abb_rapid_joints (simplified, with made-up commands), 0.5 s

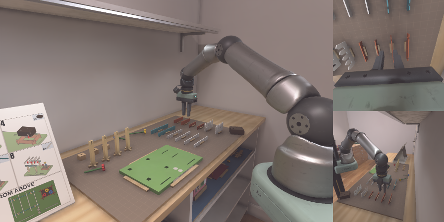R joints 79 58 0 56 0 66 -119, 174 -672 880, 0 1 -100, 64 -76 0, 22. Torso joints 502. Base. Camera 455 385 1202, -15 -95 -27, -99 16 0
MoveAbsJ [78.9,58.3,0.2,56.4,-0.2,65.6,-118.8], v10, fine, tool0;
g_MoveTo 22.5;
Set_torso [501.5];
Set_base [0.0,0.0,0.0];

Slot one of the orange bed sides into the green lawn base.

MoveAbsJ [79.2,62.3,0.5,50.8,-0.8,66.9,-120.8], v50, fine, tool0;
Set_base [0.1,0.0,0.0];
